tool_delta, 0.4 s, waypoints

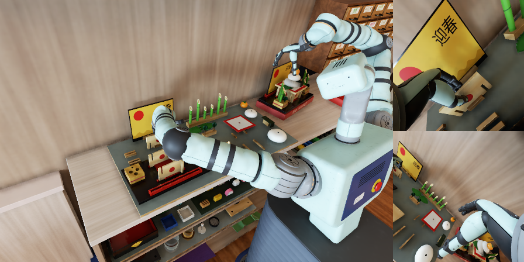R 368 375 895, 0 100 0, -53 0 85, 81, tips 13 -10 103, 18 89 104, 3 90 105. L -142 715 857, -1 100 2, 53 2 -85, 8, tips 13 -29 105, 20 -49 106, 6 -51 105. Base. Camera 1584, 3 62 78, 100 -5 0

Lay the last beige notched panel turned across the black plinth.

R500500500 L500501498500500500492t499497499i500504500m500508500 B500500500
